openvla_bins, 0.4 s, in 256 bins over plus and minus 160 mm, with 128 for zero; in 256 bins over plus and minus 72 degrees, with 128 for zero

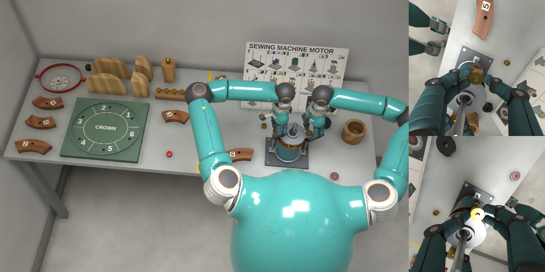R 407 -17 1756, 1 52 85, 43 77 -48, 22, tips 0 -20 146, 12 19 146, -12 19 147. L 279 -27 1765, 1 52 85, -26 -82 51, 22, tips 0 20 146, 12 -19 147, -12 -19 147. Base. Camera 1668, -1 -53 -85

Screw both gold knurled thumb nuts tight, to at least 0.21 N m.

128 128 128 128 128 128 6 128 144 120 128 115 123 128 116 123 128 128 128 128 128 128 3 128 102 113 128 148 119 128 148 119 128 128 128
